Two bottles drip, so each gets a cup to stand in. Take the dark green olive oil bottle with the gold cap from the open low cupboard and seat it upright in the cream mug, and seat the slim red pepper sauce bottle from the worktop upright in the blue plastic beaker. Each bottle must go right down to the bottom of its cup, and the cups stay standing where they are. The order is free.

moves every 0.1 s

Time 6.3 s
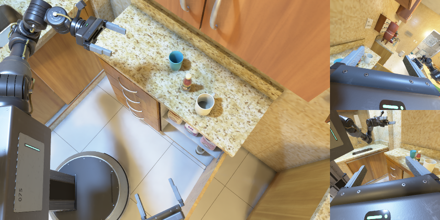C571 R488733267461508592591490540110e463737164 L459703384593509464468471410110e354743420

L500500500500500500460
L504504500501501501460
L510511500502502502460
L520522501503504503463
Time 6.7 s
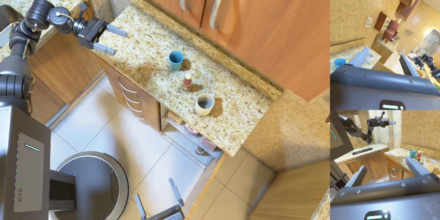C571 R488733267461508592591490540110e463737164 L462706384592511463467472410081e355742420

L531533501505505505500
L538540501506506507500
L542544501508507508500
L542545502508507508500
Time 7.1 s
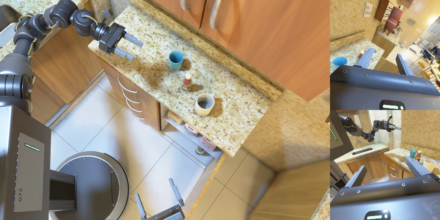C571 R488733267461508592591490540110e463737164 L475719385588521457462476411065e362738423

L542545502509506508500
L540543502510505508500
L537539503510504508500
L534536505510503509500
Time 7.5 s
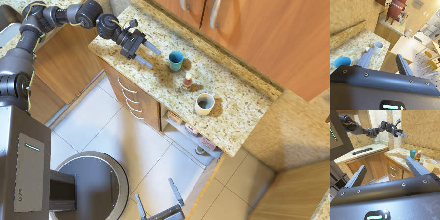C571 R488733267461508592591490540110e463737164 L491736385581535454457483411065e375727429

L534535505510501510500e547509495
L535535504511501510500e555520488
L536535502512501512500e559519484
L536534504514500514500
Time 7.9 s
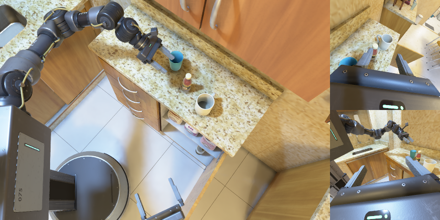C571 R488733267461508592591490540110e463737164 L506752388573555460458491410065e394731426

L533530504515498515500
L528525504514497515500e552490485
L520517503511496513500e542488487
L512510503508496510500e530487491
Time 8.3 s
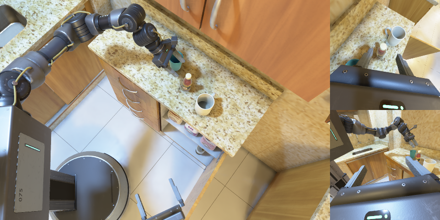C571 R489734267461508592591490540110e463737164 L516761389562573473462498408065e415729419

L506505502505498506500e517491495
Le507495498
hold
hold
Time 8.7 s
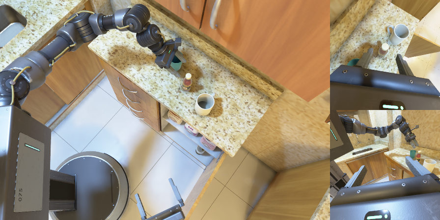C571 R488733267461508592591490540110e463737164 L517762389560576476463500407065e419727418

hold
L504505498500500500495
L510511496
L517521492
L522526490
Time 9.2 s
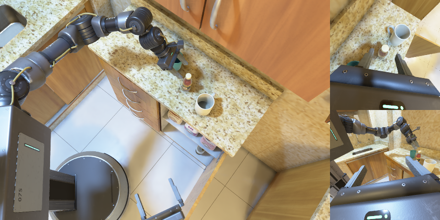C571 R488733267461508592591490540110e463737164 L520766388560576476463500407060e422729416

L522527490
L518522492
L514517494
L510513495
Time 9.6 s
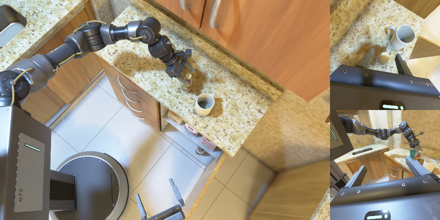C571 R489734267461508592591490540110e463737164 L527775385560576476463500407060e427733411

L506507498
L502503499
hold
L499500499500500500460
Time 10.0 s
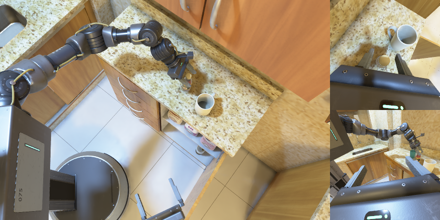C571 R488734267461508592591490540110e463737164 L530777384560576476463500407060e428734409

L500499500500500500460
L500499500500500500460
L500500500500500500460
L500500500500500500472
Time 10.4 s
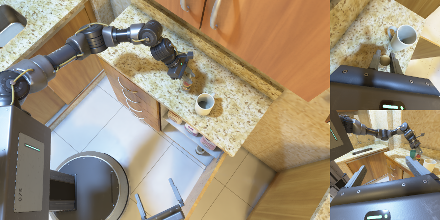C571 R488733267461508592591490540110e463737164 L530777384560576476463500407026e429734409

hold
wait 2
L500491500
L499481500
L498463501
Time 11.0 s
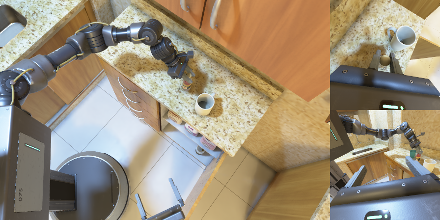C571 R489734267461508592591490540110e463737164 L530776384560576476463500407026e429732410

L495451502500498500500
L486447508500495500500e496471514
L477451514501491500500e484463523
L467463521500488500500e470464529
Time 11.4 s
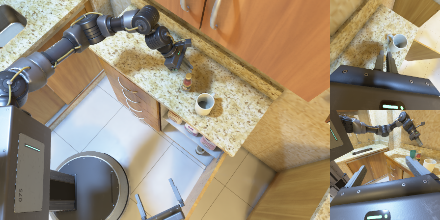C571 R489734267461508592591490540110e463737164 L526758386561576479467500406009e427722415

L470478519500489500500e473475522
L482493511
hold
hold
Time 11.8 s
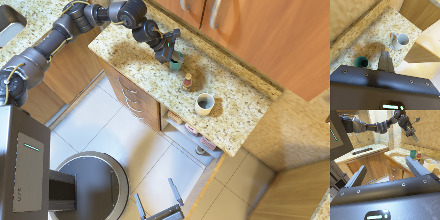C571 R488733267461508592591490540110e463737164 L517750392564576486478501402000e420715421

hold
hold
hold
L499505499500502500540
